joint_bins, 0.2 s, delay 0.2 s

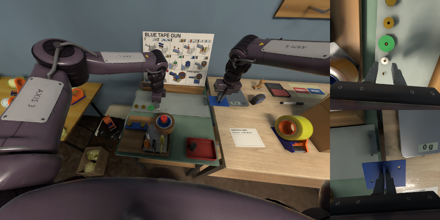R joints 116 31 -131 77 -68 27 -47, 584 -257 979, 0 0 -100, 0 -100 0, 5. L joints 102 15 -116 74 -71 17 59, 563 90 920, -1 0 -100, 100 0 -1, 31. Torso joints 735. Base. Head 6 53. Camera 133 6 1437, 60 6 -80, 10 -100 0

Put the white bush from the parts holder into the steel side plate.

128 128 128 128 128 128 128 0 128 127 128 127 128 128 128 73 128 128 128 128 128 128
